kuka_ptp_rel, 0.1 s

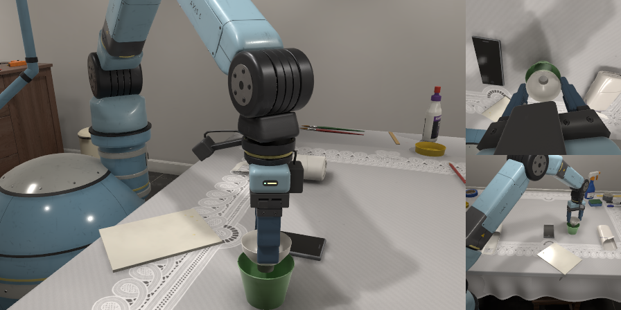R joints 85 50 1 74 -1 57 -59, 229 -797 100, 0 0 -100, -43 -90 0, 67. Camera -20 -1235 405, 39 86 -33, 91 -42 -1

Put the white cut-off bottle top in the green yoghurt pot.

PTP_REL {A1 -0.04, A2 0.44, A3 -0.01, A4 -0.05, A5 0.01, A6 -0.38, A7 0.03}
GRIP(64.0)
